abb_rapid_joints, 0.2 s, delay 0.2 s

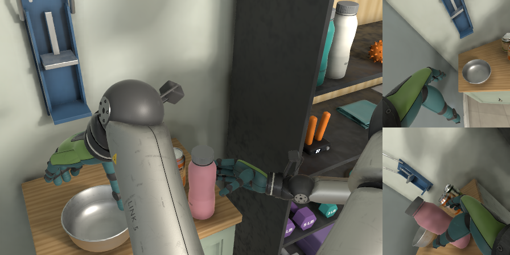R joints 8 -1 -43 74 2 9 92, 490 182 104, 18 98 -1, 98 -18 0, 94, tips 15 -8 124, 21 101 125, 4 102 125, -12 102 122, -28 101 104. L joints -30 58 52 128 56 -86 30, 372 512 332, 5 2 -100, -93 -37 -5, 96, tips 15 12 123, 21 -106 124, 4 -106 125, -13 -107 122, -28 -104 102. Camera -83 622 740, 70 -45 -55, -54 -84 0
T_ROB_R: MoveAbsJ [7.6,-1.2,-42.9,73.7,2.2,9.5,91.7], vmax, fine, tool0;
T_ROB_R: g_MoveTo 94.3;
T_ROB_R: Set_thumb [15.2,-7.9,124.3];
T_ROB_R: Set_index [20.9,101.0,125.3];
T_ROB_R: Set_middle [4.0,101.7,125.2];
T_ROB_R: Set_ring [-12.4,102.1,121.7];
T_ROB_R: Set_little [-28.0,101.2,104.0];
T_ROB_L: MoveAbsJ [-29.7,58.3,52.3,128.4,55.8,-86.3,30.3], vmax, fine, tool0;
T_ROB_L: g_MoveTo 96.0;
T_ROB_L: Set_thumb [15.0,12.0,123.1];
T_ROB_L: Set_index [21.1,-105.6,124.2];
T_ROB_L: Set_middle [4.0,-106.2,125.3];
T_ROB_L: Set_ring [-12.6,-106.9,121.5];
T_ROB_L: Set_little [-28.2,-104.4,102.2];

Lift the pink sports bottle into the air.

T_ROB_R: MoveAbsJ [10.8,-5.0,-45.2,68.0,16.6,10.4,77.3], vmax, fine, tool0;
T_ROB_R: g_MoveTo 94.5;
T_ROB_R: Set_thumb [15.2,-8.0,124.7];
T_ROB_R: Set_index [20.9,101.5,125.9];
T_ROB_R: Set_middle [4.0,101.5,125.2];
T_ROB_R: Set_ring [-12.5,102.9,121.7];
T_ROB_R: Set_little [-28.0,101.5,104.3];
T_ROB_L: MoveAbsJ [-29.2,56.5,50.3,129.7,56.8,-79.5,24.4], vmax, fine, tool0;
